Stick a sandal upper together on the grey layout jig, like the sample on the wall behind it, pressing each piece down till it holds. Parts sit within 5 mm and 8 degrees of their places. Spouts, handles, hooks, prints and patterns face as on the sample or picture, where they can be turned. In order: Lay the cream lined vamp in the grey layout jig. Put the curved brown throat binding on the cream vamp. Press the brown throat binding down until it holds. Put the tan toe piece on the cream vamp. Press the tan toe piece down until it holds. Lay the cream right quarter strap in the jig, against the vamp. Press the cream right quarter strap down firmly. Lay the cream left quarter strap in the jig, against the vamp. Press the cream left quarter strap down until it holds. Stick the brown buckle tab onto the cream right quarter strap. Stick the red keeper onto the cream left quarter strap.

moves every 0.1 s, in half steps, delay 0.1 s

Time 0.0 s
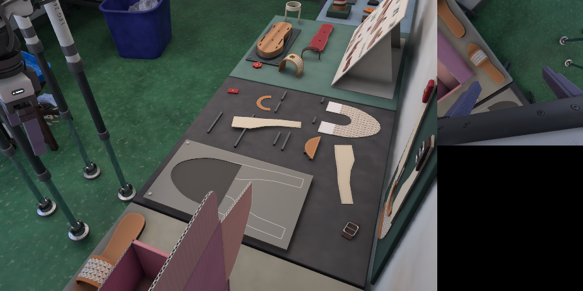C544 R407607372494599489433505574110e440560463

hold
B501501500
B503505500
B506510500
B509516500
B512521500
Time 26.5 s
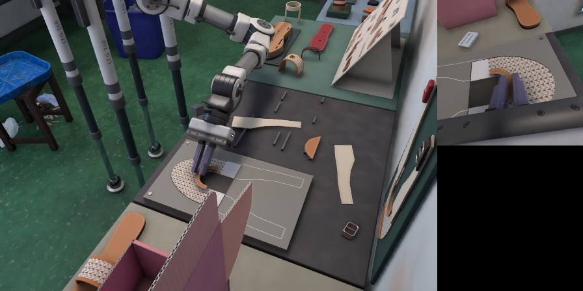C544 R478670400465561429410500544011e527644527

R500508500500500500500
hold
hold
hold
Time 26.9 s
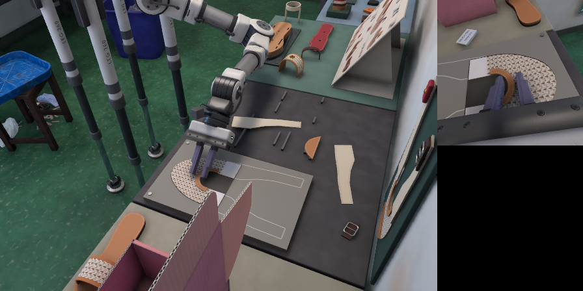C544 R478671400465561429410500544022e527644527

hold
R500486500
R500472500500500500478
R500472500
R500482500
hold
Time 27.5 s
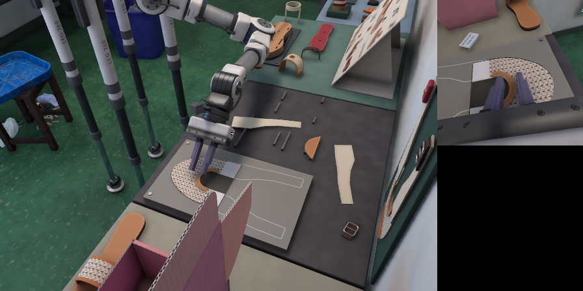C544 R478667400465561429410500544011e528642527

hold
R502508500
R502514500
R502520500
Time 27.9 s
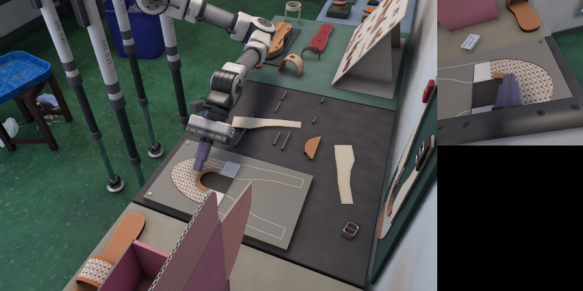C544 R478667400465561429410500544000e528642527

R500520500
R500520500
R500518500
R500516500
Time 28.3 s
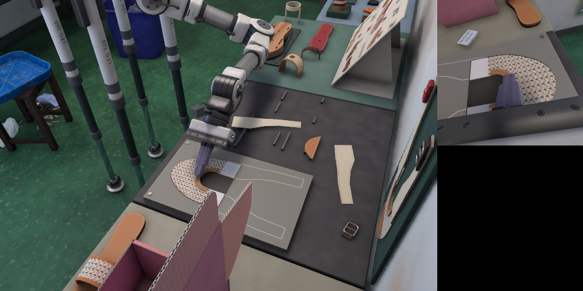C544 R478670400465560428410500544000e527644527

R500522500
R500522500
hold
hold
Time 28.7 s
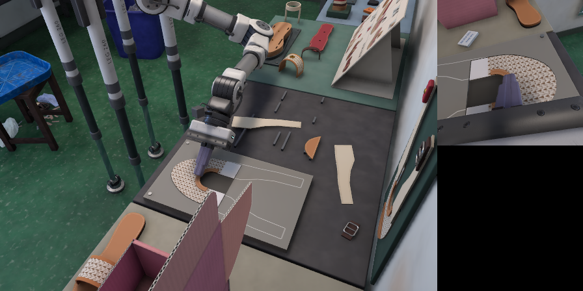C544 R478670400465559427410501544000e527645528

R500490500
R506462500506500498540
R528444506502500500540
R551448516500500500540
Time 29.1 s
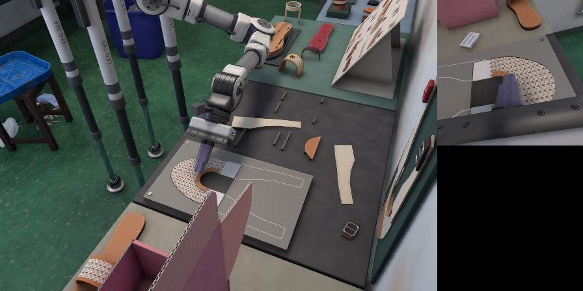C544 R481663401465560428410500544011e528641528

R583468524500500500540
R602484529502500500532
R614494534500500500500
R614498534
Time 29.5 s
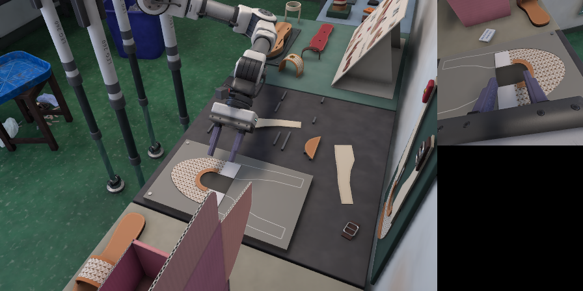C544 R498660406465561429410500544050e530637537

R614502534
R614502534
R612502534
R614500534
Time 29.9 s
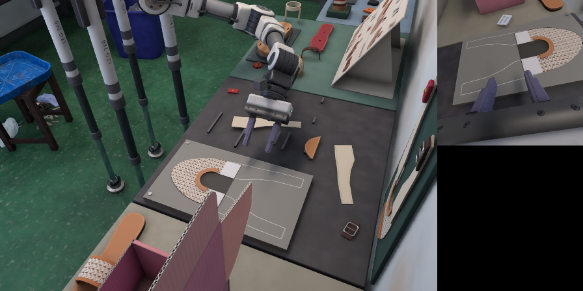C544 R524660413464560429410500545050e529638543

R612504534
R612506534
R604512531500498498500
R592518529
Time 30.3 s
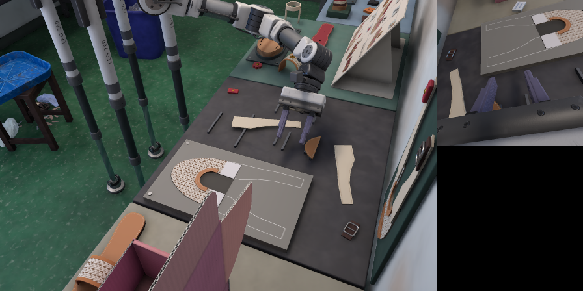C544 R543661419465560429410500544050e529637544

R569524521
R545526513
R520518505
hold
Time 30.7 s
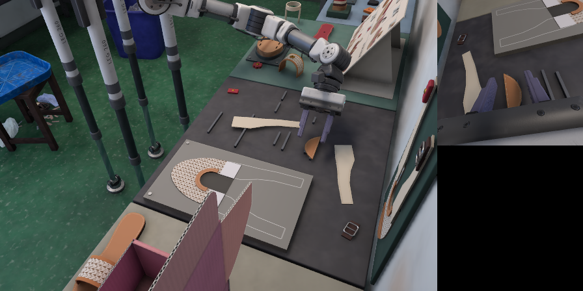C544 R554665422465560428410501544050e529638542

hold
R500500500
hold
R502510500
R500528500
R500538498500500502500
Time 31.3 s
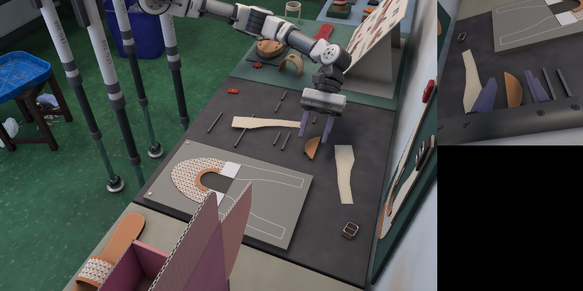C544 R554667422466561428410501544050e529639542

R500536498
R500524500
hold
hold
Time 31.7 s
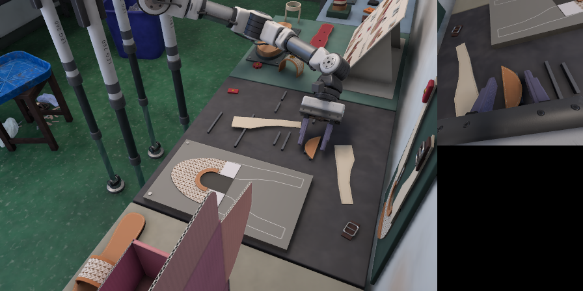C544 R554673422465560428410500544050e528642542

hold
R500500500500500500477
hold
hold
hold
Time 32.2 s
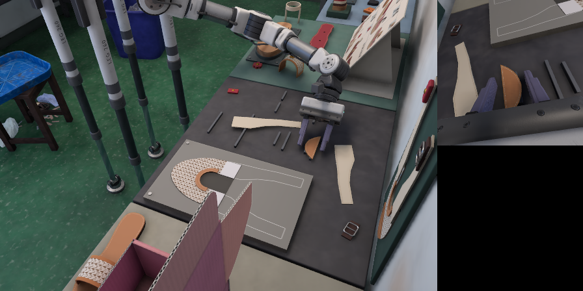C544 R554673422465560428410500544040e528642542

hold
hold
hold
R500500500500500500495
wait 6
R494470498
R486442497
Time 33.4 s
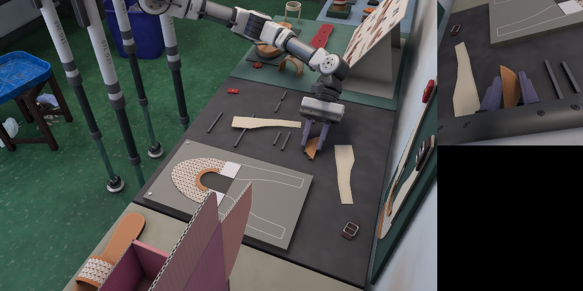C544 R553670422465560428410500544031e528641542

R463434491
R435452487
R409472481
R395486479
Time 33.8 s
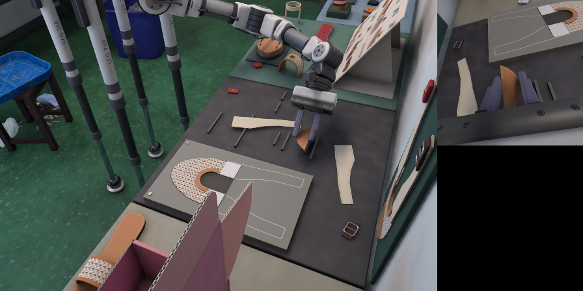C544 R542661420465561428410500544031e529637545

R387494476e493510510
R385498478e496510504
R387500478e498506498
R387500478e503500492
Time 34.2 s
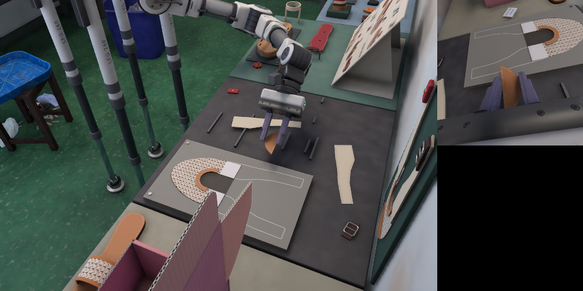C544 R519661416465561428410500544031e528639546

R385498476e503498484
R385498476e504498476
R385500476e504500468
R387502478e505502462
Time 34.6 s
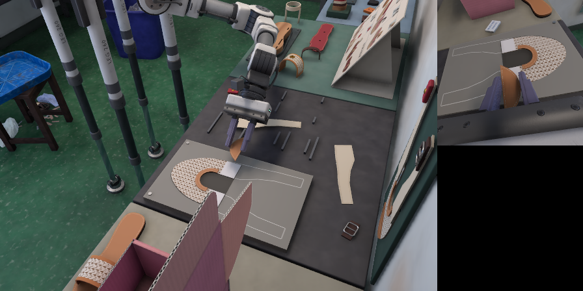C544 R494661410465560428410500544031e529638542

R387502478e501508454
R387504478
R393514480
R407522481500502500500
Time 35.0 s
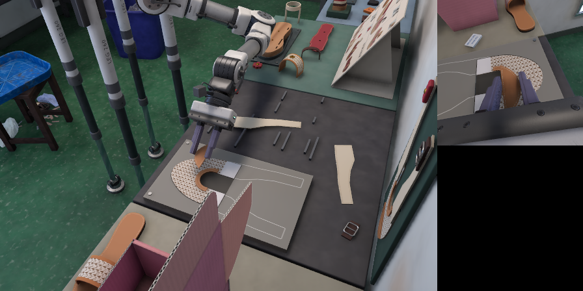C544 R474662407465560428410500544031e528641532

R431528487
R455530491
R478522496
hold
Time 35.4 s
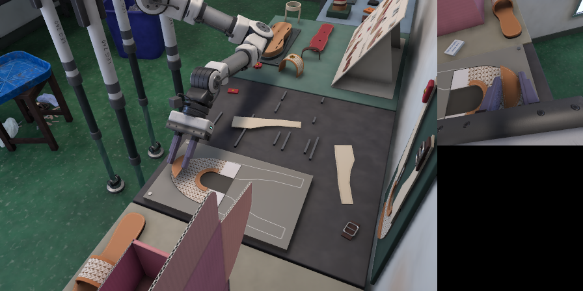C544 R464667405465560428410500544031e526646526

hold
hold
R500508502
R500518502
R500520502
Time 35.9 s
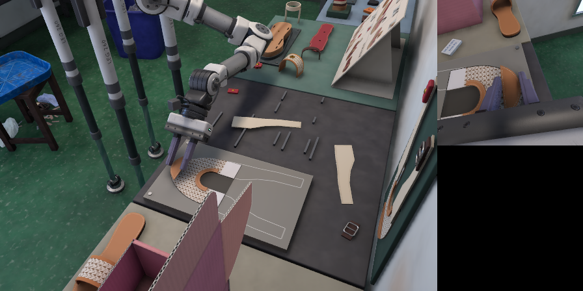C544 R464669405465560428410500544031e525647526

R500516500500500500510
hold
hold
hold
